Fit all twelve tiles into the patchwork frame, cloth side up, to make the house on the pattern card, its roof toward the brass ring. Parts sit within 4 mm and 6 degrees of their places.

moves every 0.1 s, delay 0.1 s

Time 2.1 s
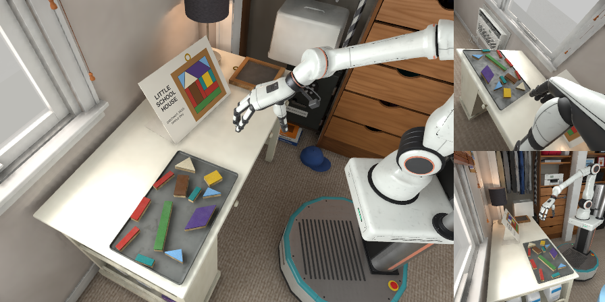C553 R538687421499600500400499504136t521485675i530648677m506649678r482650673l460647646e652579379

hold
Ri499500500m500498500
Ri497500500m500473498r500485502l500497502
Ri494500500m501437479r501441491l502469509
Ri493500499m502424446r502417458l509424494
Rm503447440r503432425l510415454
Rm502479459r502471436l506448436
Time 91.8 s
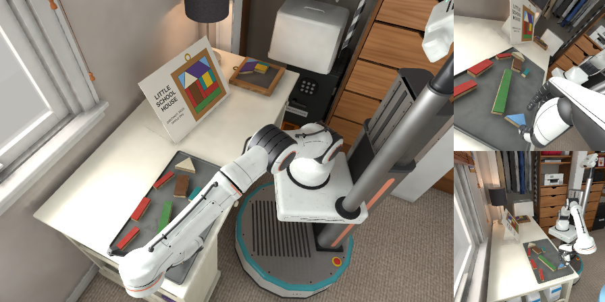C553 R469731327499600501545500589024t522535676i521598678m509561605r486557594l470556585e534641360

R501499501
hold
R500501501500500501500
R499504501
R499509501
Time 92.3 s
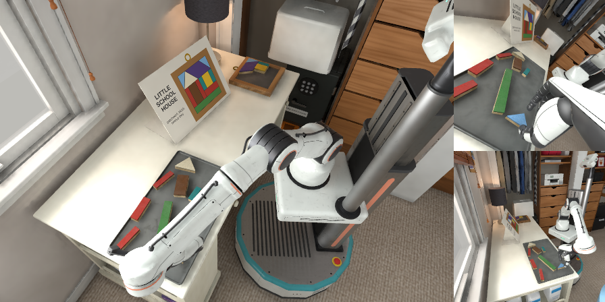C553 R468732327498600500545500589024t522535676i521598678m509561605r486557594l470556585e535641360

R500511502
R501510502
R501508501
hold
hold
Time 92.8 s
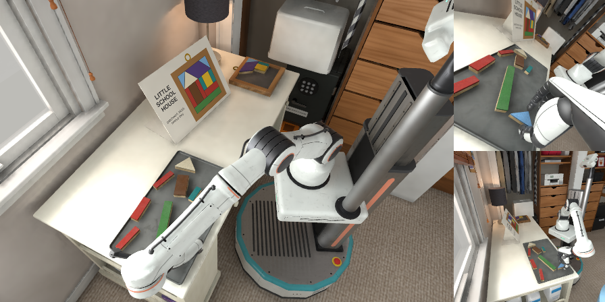C553 R468737328498600501545500589024t522535676i521598678m509561605r486557594l470556585e533643359

hold
R501499501t500504501i500494500
hold
Rt500505500i500494500
Rt499506500i500494500
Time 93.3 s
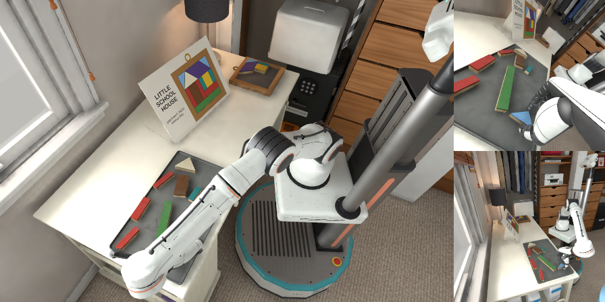C553 R468737328498600500545500589018t522538677i522594678m509561605r486557594l470556585e533643359

Rt499506500i500494500
Rt500504499i500496499m500500499r500500499l500500499
Rt501507497i501492497m500500496r500500496l501500496
Rt501508497m500499495
Rt501510498i501491498m500500495r500500496l501501496
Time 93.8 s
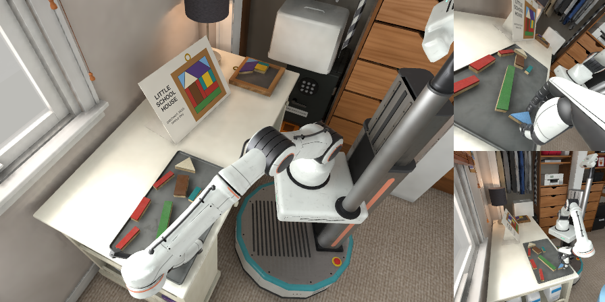C553 R468737328498600500545500589015t521540677i522591678m509562603r486557591l470556582e533643359

Rm500500495r500500496l501501496
Rm500500495r500500496
Rm500500496r500501496l500501497
Rm500500496r500501496l500501497
Rm500500496r499501496l500501497
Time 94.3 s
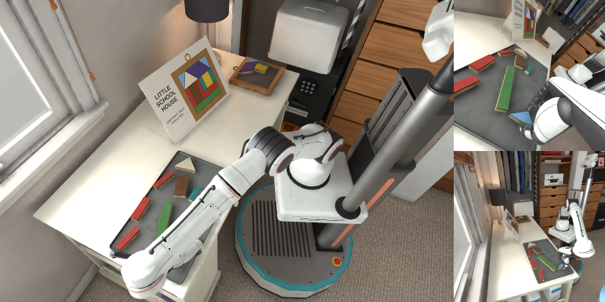C553 R468737328498600500545500589015t521540677i521591679m509562596r486558585l470557577e533643359

Rm500500496r499501496l500501497
R501498501
Rm500501497r500502498l500501498
hold
Rm500502498r500502499
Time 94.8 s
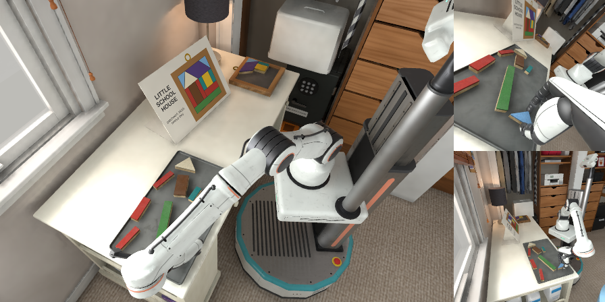C553 R468737328498600500545500589015t521540677i521591678m510562590r486559580l469559573e534643359

hold
R501497501
R501490501
R501481502
R502476504499499500500
R503474508499497500500
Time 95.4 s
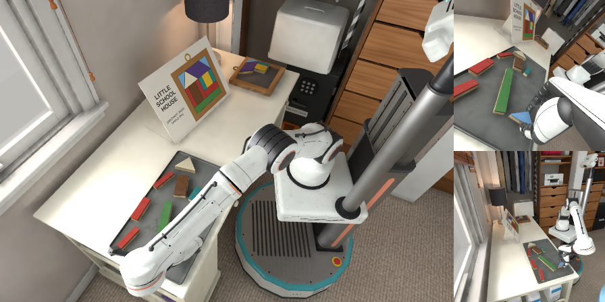C553 R468732328498600500545501589016t521540677i521591678m510564588r486560580l469559572e534641360

R506477521500493500500
R509481535499490501500
R512487545498487501500
R513492551499485500500
R514496551499485500500
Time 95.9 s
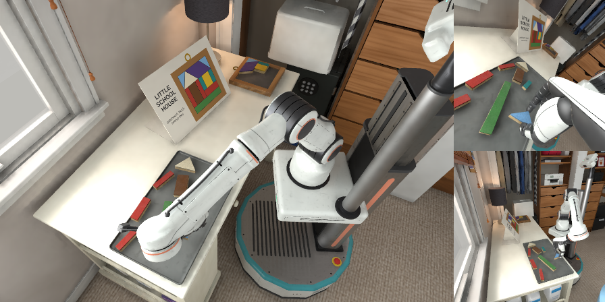C553 R472722344497600496528504596016t521540677i521591678m510564588r486560580l469559572e544625371

R514498551499485500500
R513497551499485500500
R513498552499484500500
R513498551500484500500
R513498551500485500500
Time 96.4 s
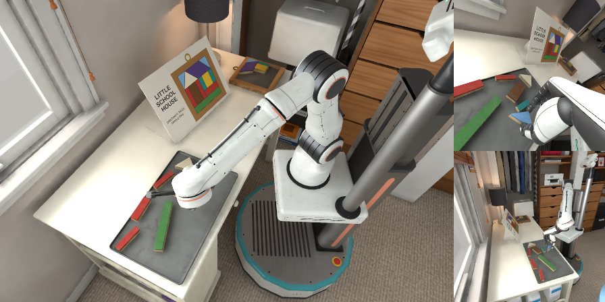C553 R479722372499600492497508600016t521540677i521591678m510564588r486560580l469559572e562610390

R512498551500485500500
R513499551500485500500t502509498r499501499
R513499551500485500500
R512498551500485500500
R512498551500485500500
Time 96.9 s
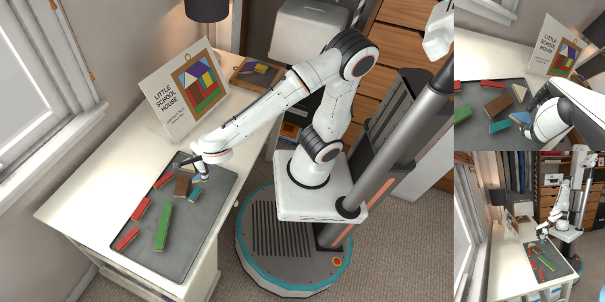C553 R486722399502599489468511594016t522540677i521591678m510564588r485561579l469559572e582604405

R512499550500485500500
R513499551501485500500
R512499551501485500500
R512499551501484501500
R512499550501485501500
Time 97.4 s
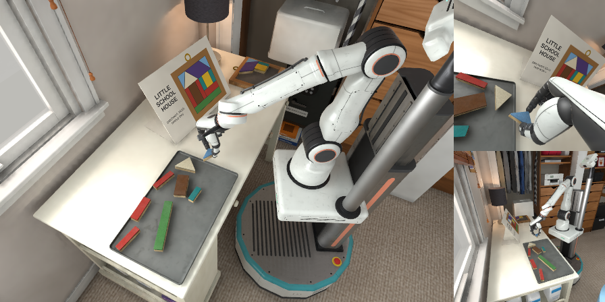C553 R493722426506599489442513581016t522540677i521591678m510564588r485561579l469559572e601604408

R512498548501486501500
R510499545502487501500
R509499540502488501500
R509499537502490500500
R508499536502490501500
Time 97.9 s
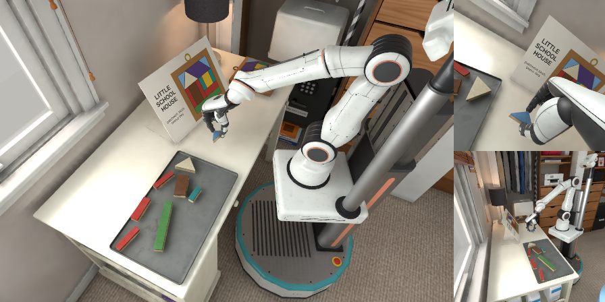C553 R499722449509599491423513563016t522540677i521591678m510564588r485561579l469559572e605605401

R508500534501490501500
R509499534501490501500
R509499535501490501500
R508500535502490501500
R509501536502489501500
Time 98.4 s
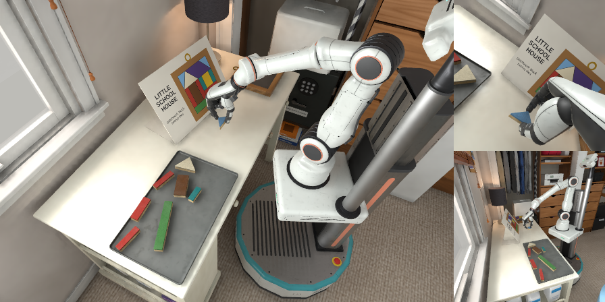C553 R504722468509599493412511547016t522540677i521591678m510564588r485561579l469559572e597604401

R510500537501488501500
R511500541501487501500
R512501547501486501500
R512501550501485501500
R512501550501484501500
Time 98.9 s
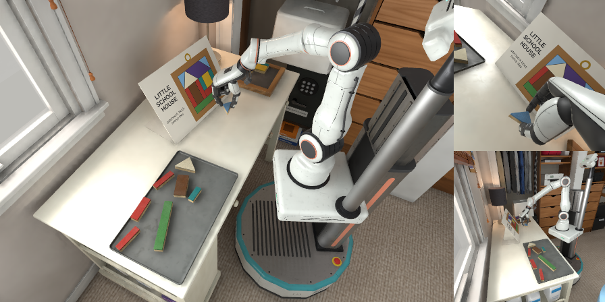C553 R509722491508600497403509524016t522540677i521591678m510564588r485561579l469559572e586604413

R513501549501484501500
R514501550501485502500
R513500549501485502500
R513501550501484502500
R512501549500485502500
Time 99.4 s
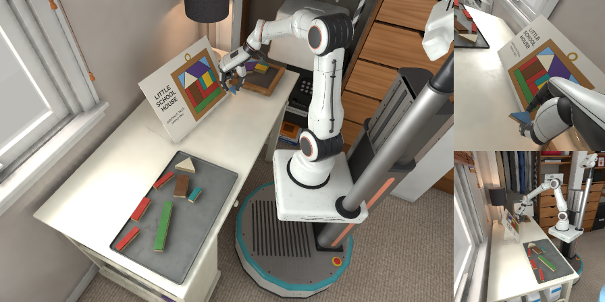C553 R516722518505600500400505494016t522540677i521591678m510564588r485561579l469559572e578609437

R513501548500485502500
R513502548500485502500
R512503547500485502500
R511504544500486501500
R510505538500489501500
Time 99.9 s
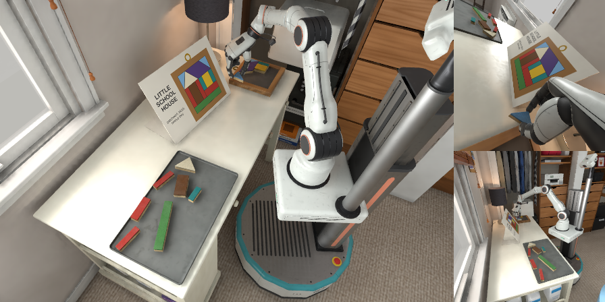C553 R523723545501600500406501465016t522540677i521591678m510564588r485561579l469559572e575625464

R506507526500492501500t500509498i502490497
R504509516500495500500
R501506507
hold
R500499499
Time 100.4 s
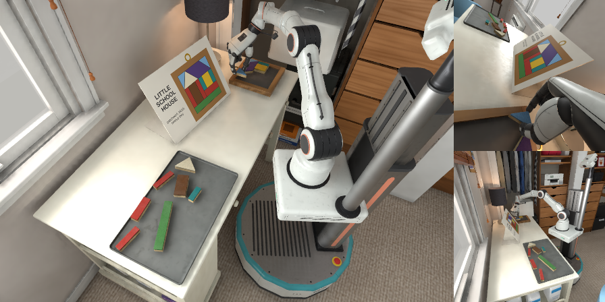C553 R526727556500600499411499455016t522540677i522591678m510564588r485561579l469559572e574640478

hold
R500499499500499500500
hold
R500500498
R500501497501501499500
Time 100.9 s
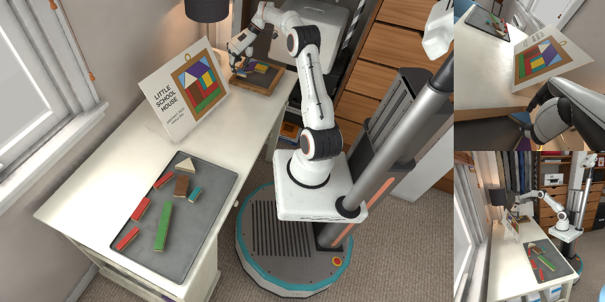C553 R526727556500600500411500454016t522540677i522591678m510564588r485561579l469559572e574640478

R500501497501502499500
R500502497
R501504499500500500500
R500508499
R500509499
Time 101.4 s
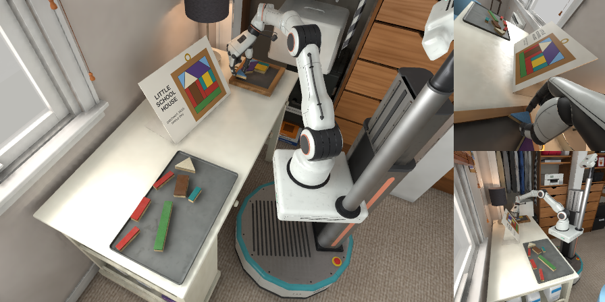C553 R526729555501600500410501456016t522540677i522591678m510564588r485561579l469559572e574639477

R500508499
R500505499
R497502498
R496500497
hold
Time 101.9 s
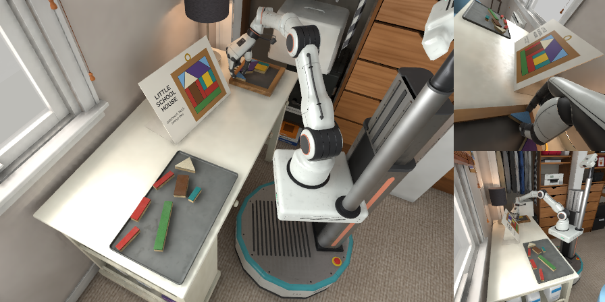C553 R525732555501600500410501456016t522540677i522591678m510564588r485561579l469559572e573640478

hold
Rt501508499i501493499
Rt500503500i500497500
Rt500499500i500501500
hold
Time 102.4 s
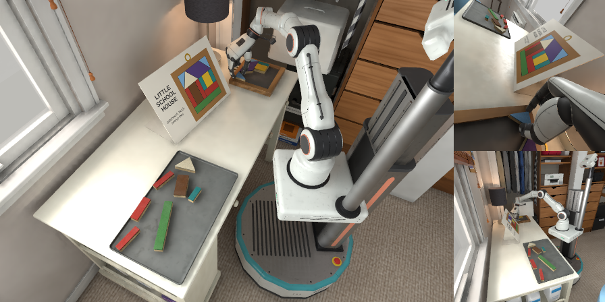C553 R525732555501600500410501456017t521539677i522591678m510564588r485561579l469559572e573640478

Rt500499499i500502499
Rt500498500i500503500
Rt500495500i500506500m500499502r500499501l500499501
Rt500493500i500508500m500499508r500498506l501498505
Rt500495499i500507500m500497510r500498505l500498504
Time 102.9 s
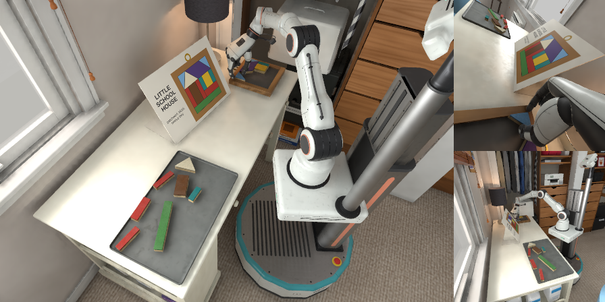C553 R525732555501600500410501456024t521534677i522596678m510563590r485560580l469559573e573640478

Rm499498510r500498509l501498507
Rt500501500m499500508l501499505
Rt500501500m499501506r500499506l501500504
Ri499500500l501500502
Rr500500503l500500502
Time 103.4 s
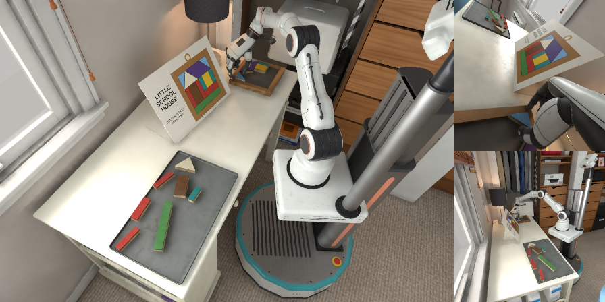C553 R525732555501600500410501456029t521532676i522602678m509561604r486557591l469556581e573640478

Rl500500502
Rl500500502
hold
Rl501499501
R500500498
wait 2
Ri500499500
hold
R500495499
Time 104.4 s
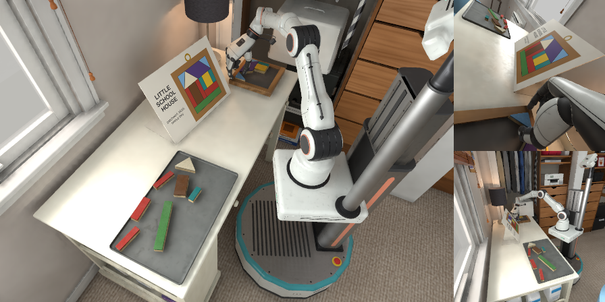C553 R525732555501600500410501456029t521532676i521602678m508561605r486557594l470555585e573640478

R500487499
R499478498t500494500i500505500
R498474496500501500500t500488500i500511500
R495473488500503499500t500487500i500512500m500500501
R491475475501507498500
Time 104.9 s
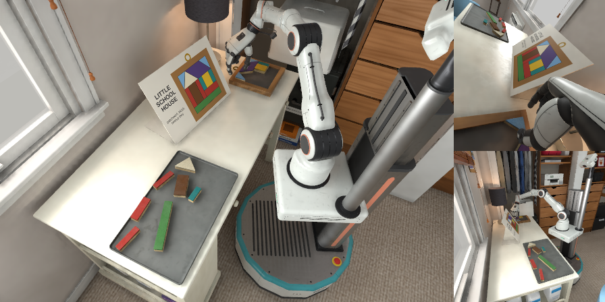C553 R524723553501600500410501457041t521523676i522610678m508562605r486557594l470555585e573637475

R487479464501510497500
R484485456501512497500
R482492454501513497500
R481494451501513497500
R482496452500513497500
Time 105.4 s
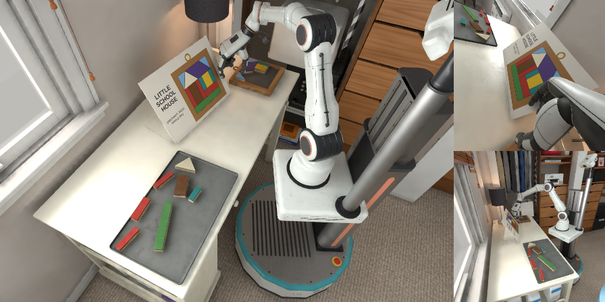C553 R516715532507600502403507477049t521518676i522615678m508562606r486557594l470555585e574618454

R482497452500513498500
R482498452500513498500
R483498452500513498500
R482498452500513499500
R482498452500512500500
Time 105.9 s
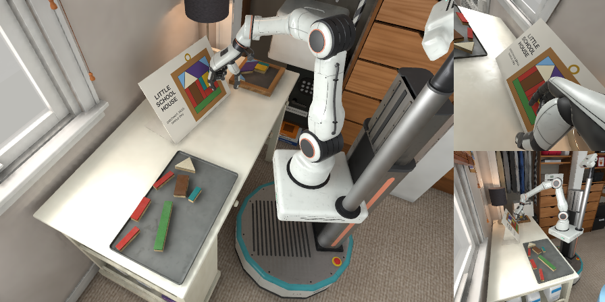C553 R506715506512599499401512503049t521518676i522615678m508562606r486557594l470555585e577607431

R483498452500512500500
R483498452500513500500
R483499452500514500500
R483499452500514501500
R483499453500513501500
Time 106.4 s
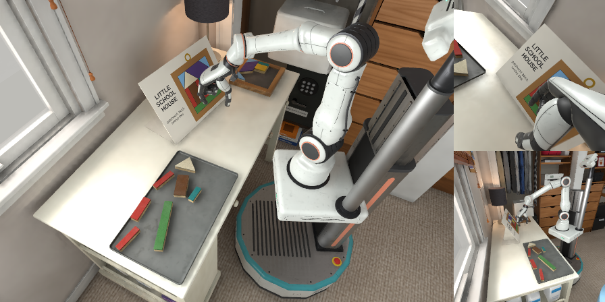C553 R496715480512599497405512528049t521518676i522615678m508562606r486557594l470555585e585604412

R484500457500511501500
R485500459500511502500
R487500462500511502500
R488500464500510502500
R487501464500510502500
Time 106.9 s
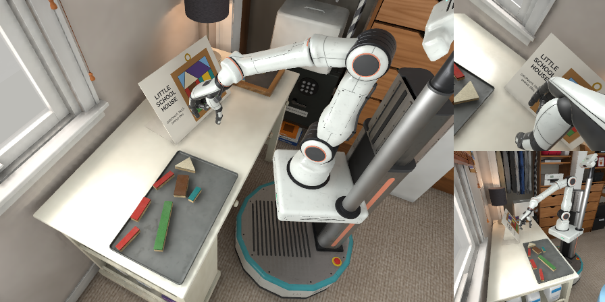C553 R488715458508600496413509548049t521518676i522615678m508562606r486557594l470555585e594604405

R487501464500510502500
R487500465500510502500
R488502463500510502500
R486503460501511502500
R486506459501512502500
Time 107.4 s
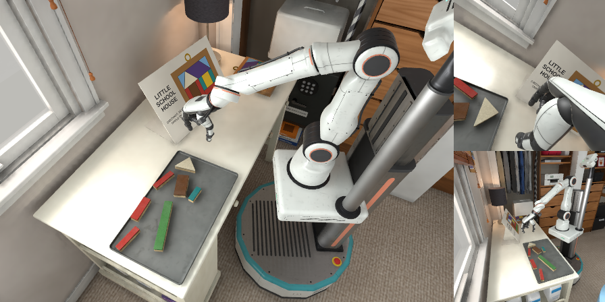C553 R480716438504600497423505564049t521518676i522615678m508562606r486557594l470555585e597604406

R485512457501512503500
R486519461502511502500
R489527469501508501500
R493529481500505501500
R498525491
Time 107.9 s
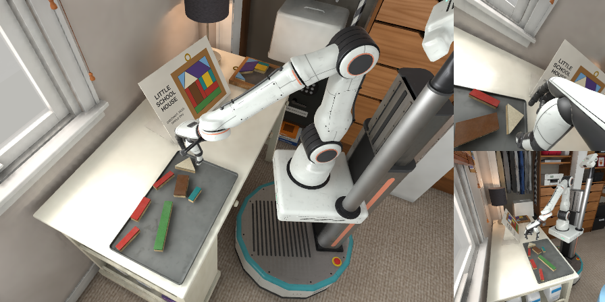C553 R472725418500600501437499578049t521518676i522615678m508562606r486557594l470555585e584604407

R500515498
R501507501
hold
hold
hold
